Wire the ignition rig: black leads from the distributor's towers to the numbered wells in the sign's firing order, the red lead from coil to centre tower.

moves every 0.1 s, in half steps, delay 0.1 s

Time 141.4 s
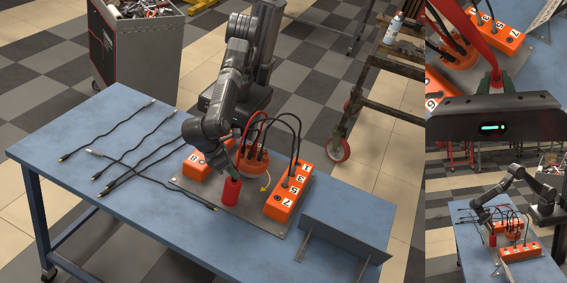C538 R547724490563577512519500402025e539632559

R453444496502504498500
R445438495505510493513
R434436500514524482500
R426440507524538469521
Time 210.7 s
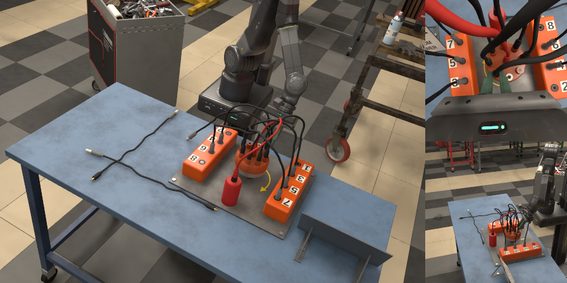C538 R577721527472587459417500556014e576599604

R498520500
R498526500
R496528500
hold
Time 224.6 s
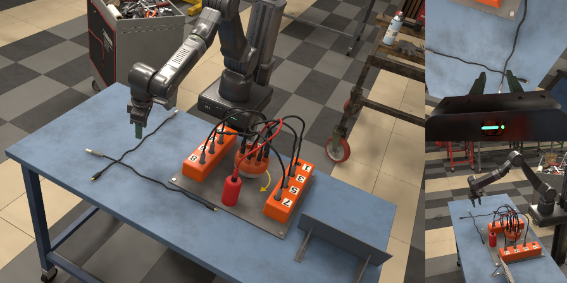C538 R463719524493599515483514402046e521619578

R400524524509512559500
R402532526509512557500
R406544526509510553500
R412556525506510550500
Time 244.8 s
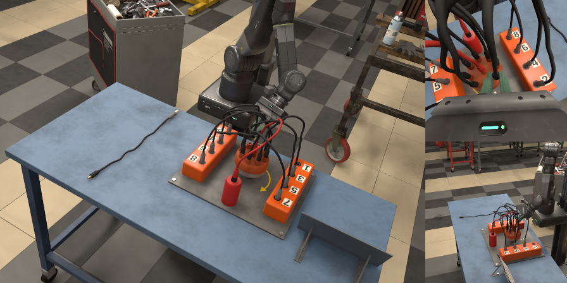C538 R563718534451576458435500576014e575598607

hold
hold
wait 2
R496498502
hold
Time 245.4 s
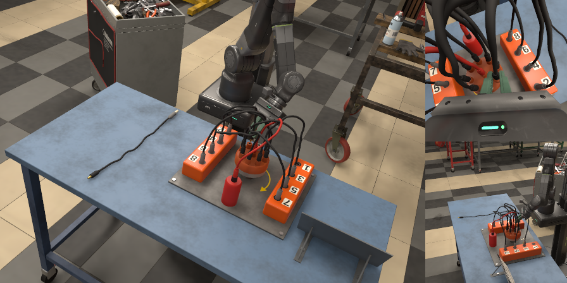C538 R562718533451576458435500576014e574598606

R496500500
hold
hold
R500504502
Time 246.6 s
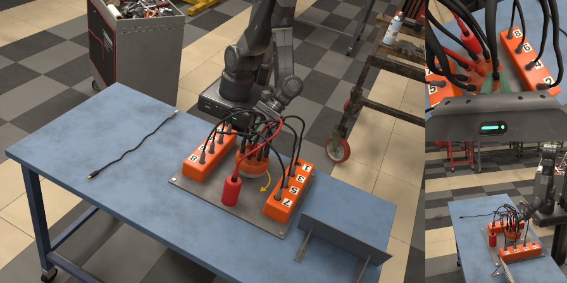C538 R562722534451576458435500576014e576599602

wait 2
R498510500
R498518500
R496520500
R496522500
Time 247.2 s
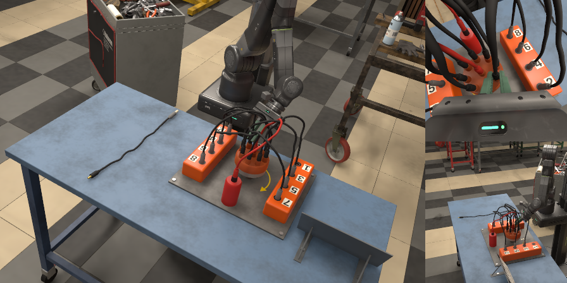C538 R562723534451576457435500576014e576600601

R496526500
R496526499
hold
hold
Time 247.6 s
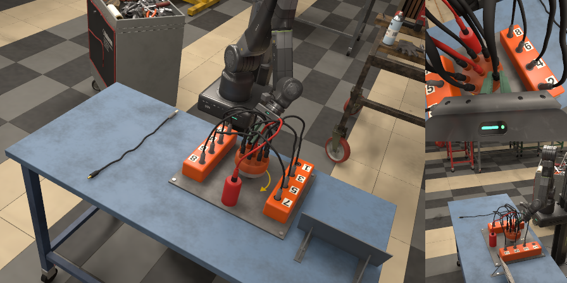C538 R562724534450575457435501576014e577601599

R498512500
R498504500504500498511
R498502500
hold
hold
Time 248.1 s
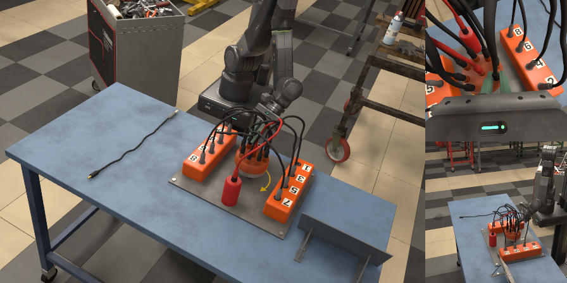C538 R562724534451576458435500576014e576601600

hold
hold
hold
hold
R509478511
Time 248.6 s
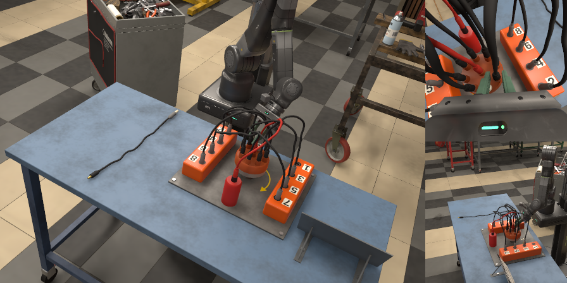C538 R562725533451576458435500576025e576601600

R523454521
R532436534497504494500
R529426543497510488515
R505424544496520470500
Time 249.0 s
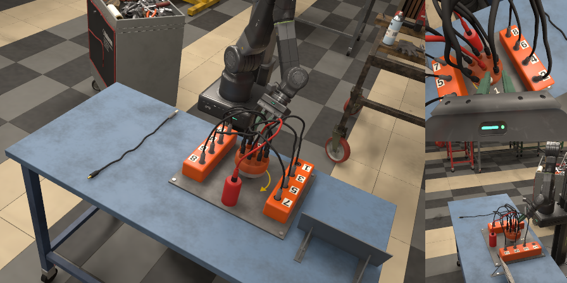C538 R567714539453577458436503577025e575597610

R477430541494532452521
R447444531491536447500
R428458519489538447500
R415468511486538451500
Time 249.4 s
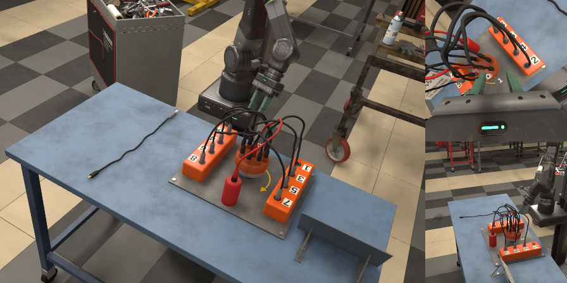C538 R560700546473588462461525588046e561590634

R408472505482538456500
R407482497481538460500
R406492489481538464500
R405502482484540466500
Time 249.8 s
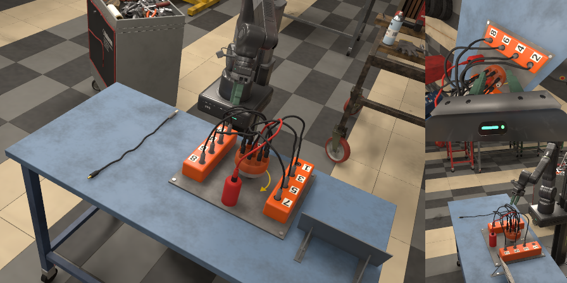C538 R541695547492589455499545589046e556590647

R402510476484540468500
R400518472484540470500
R396522471484540470500
R393524467480538472500
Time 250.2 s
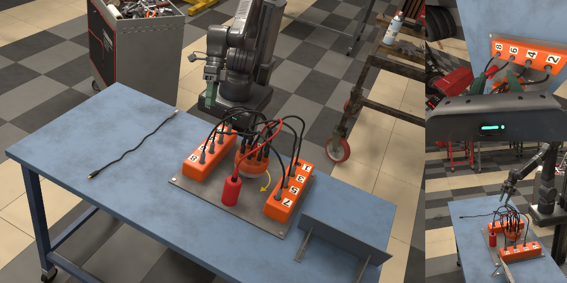C538 R519697541499584446537551578046e556590639

R391524463479540474500
R392524461475540475500
R396526456472540473500
R398526454471542475500
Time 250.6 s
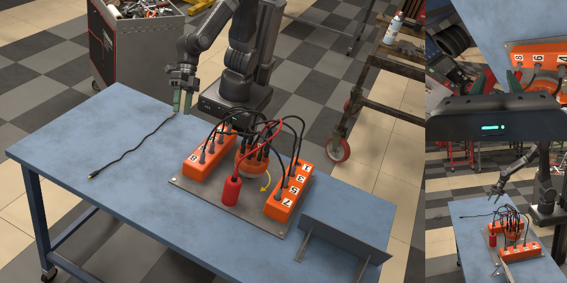C538 R495702532497574432567551553046e545593623

R399526452471544475500
R403528450471544475500
R405532447469544476500
R407536447469544476500
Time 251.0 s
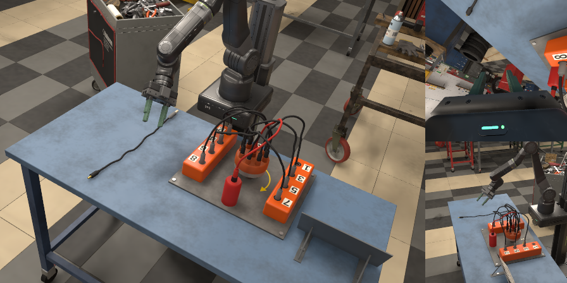C538 R473709521486559421588544516046e527599610

R411540449471544475500
R413546452473544475500
R414552458474546473500
R413562468477544475500
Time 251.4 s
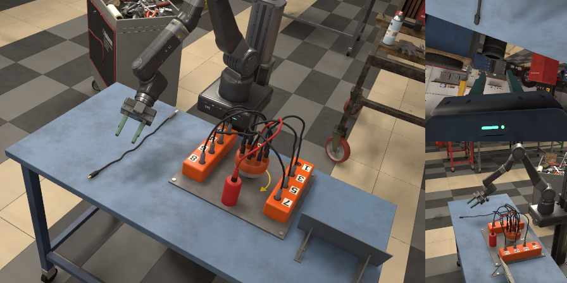C538 R452719510468546418594525477046e509612599

R417568478479542476500
R426574489483538480500
R441574495488532485500
R462564501493520491500
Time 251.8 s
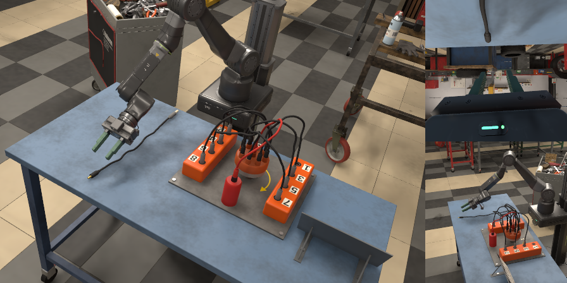C538 R433735506451543424585505447046e493628590

R482548502495510495500
R496524500
R504506500500502500500
hold
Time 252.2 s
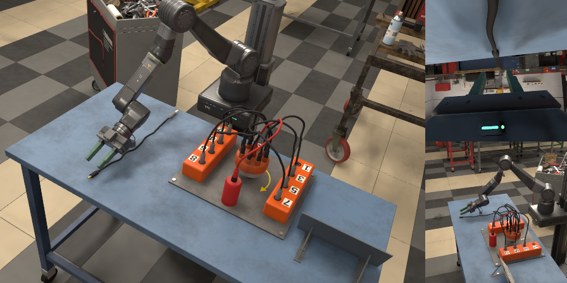C538 R428744506447543427581500441046e486637587

R506498499
R504502500498500500491
R504516500498498500500
R502530500500496500482
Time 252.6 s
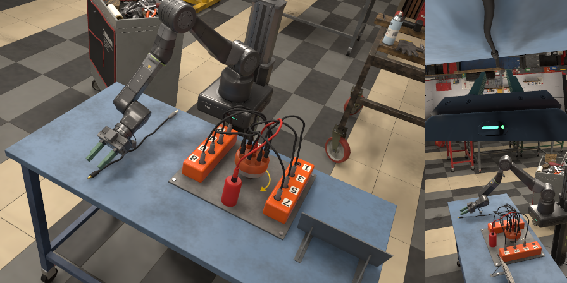C538 R429745506446542427581500441046e486638587

R502538498
R504538500
R504528500
R502518502
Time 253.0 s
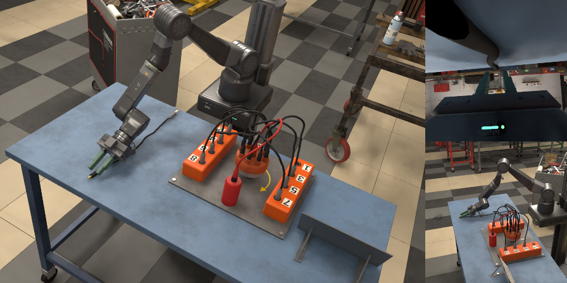C538 R429753506448543426582500442028e483644585

R502508502
R502504500500498500472
R502500500
hold
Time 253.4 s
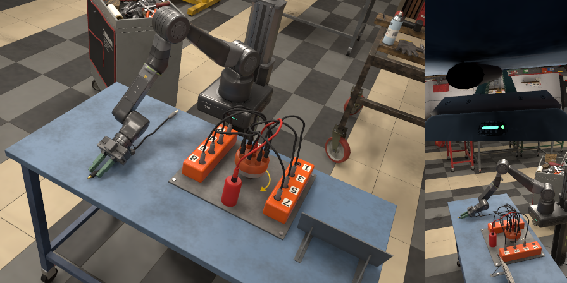C538 R429755506448542426582500443028e482646584

hold
hold
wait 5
R506496501
hold
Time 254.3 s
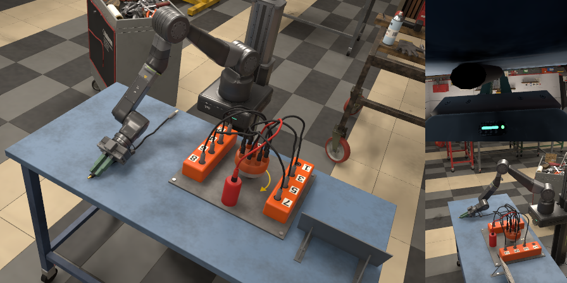C538 R429755506448543426582500443014e482646584

hold
hold
R502472500
R502442500500500502500
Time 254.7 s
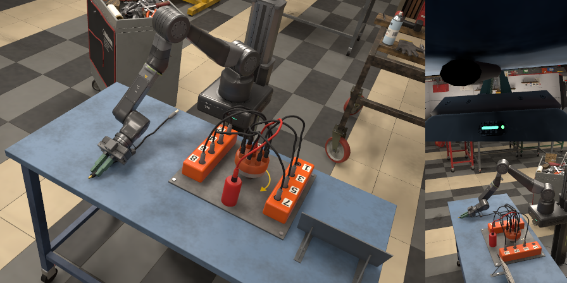C538 R430755506448543426582500443014e482646584

R508412501501492506500
R514396502504482514500
R523390507505470522500
R531392510503458526500
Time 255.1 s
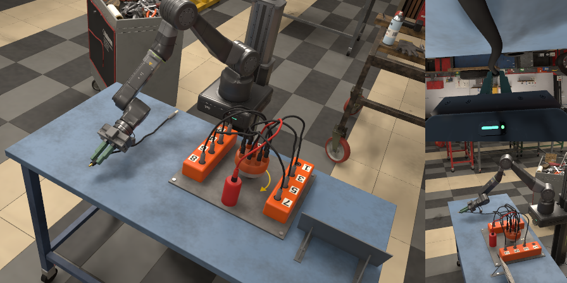C538 R431738506451541423585505448014e489633589

R539400519507450527500
R544408531511448527500
R549416538517446524500
R553422540521444522500
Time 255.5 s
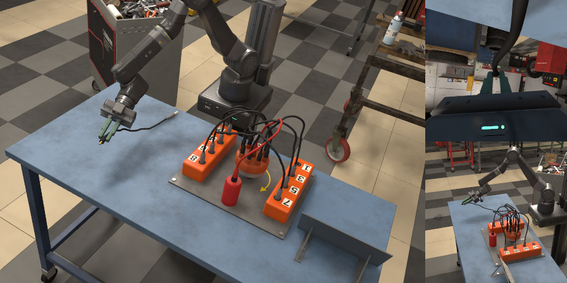C538 R439716510473537411595525481014e498618599

R559426537523442521500
R564428532525440521500
R568430532527440519500
R569430534529440519500
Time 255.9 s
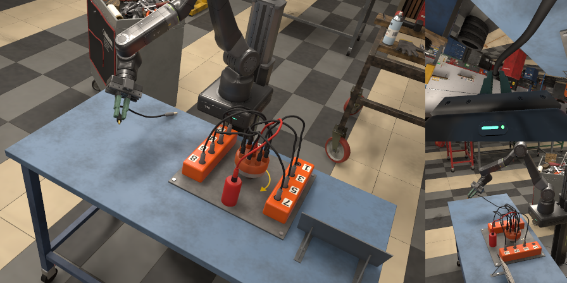C538 R451700518504550413587540527014e509608607

R569430538530440516500
R568430544532440516500
R565428550534444516500
R563426555536446514500
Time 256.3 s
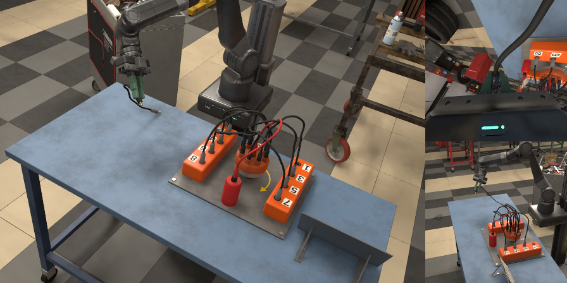C538 R465685527530570435560539570014e519602611

R567426554538452515500
R575426549539456519500
R590432539535462522500
R602444528529468523500
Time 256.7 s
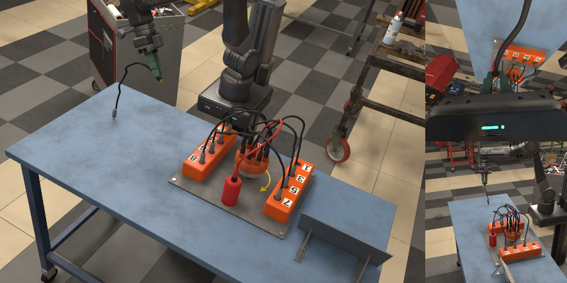C538 R479669538537588470526522594014e529598613

R611464515519472524500
R615482502509476523500
R618500495498480520500
R618516491490480517500
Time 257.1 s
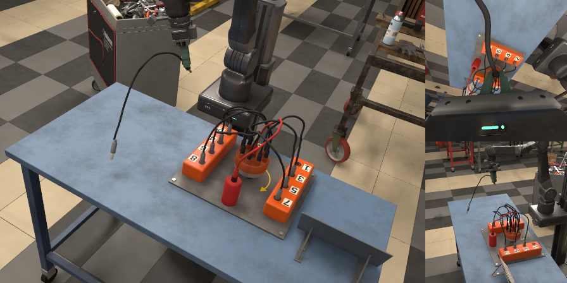C538 R502660542524597490503509600014e545593621

R614526496488480516500
R613530500486480514500
R611534504484478514500
R608538509486476516500
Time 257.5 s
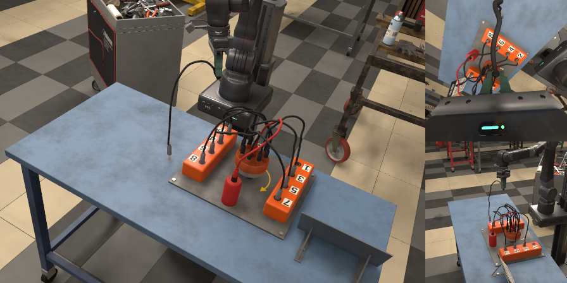C538 R528666541513598485486517598014e555590634

R604544513486472518500
R600550514489468522500
R596556510491464525500
R591560503494460531500
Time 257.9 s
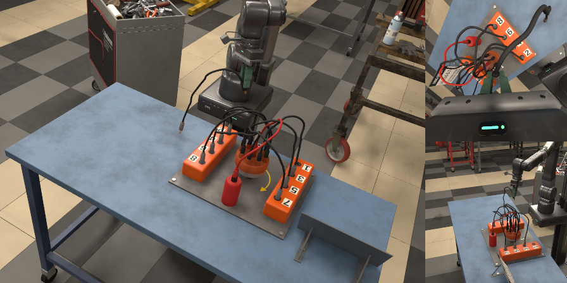C538 R551676543503597477463523590014e556590645

R582564498494458535500
R576570493495456537500
R561584484495456537500
R541594477496460533500
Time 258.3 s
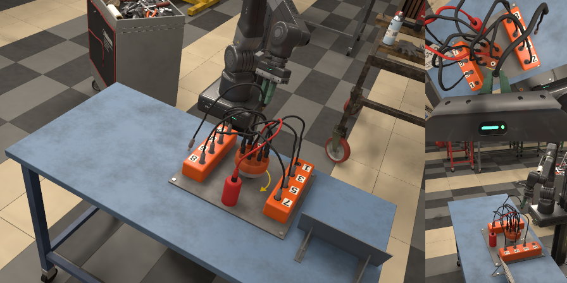C538 R570690543486594470432512572014e558590639

R514596470498474520500
R490590469499490508500
R478570470500498502500
R477548477
